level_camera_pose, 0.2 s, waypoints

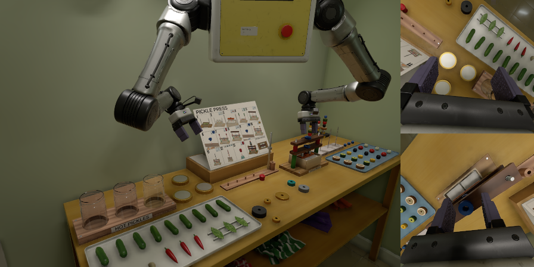R 563 388 1237, 3 95 -32, -99 0 -10, 47. L -35 314 966, 52 79 -32, -50 -2 -86, 94. Base. Camera 594, 0 31 95, 100 0 0
R641597559503595468401500490047 L491579492552579468450498414094 B500500500

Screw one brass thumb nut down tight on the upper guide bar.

R636592551507595471402500479047 L491579492553579468449499414094
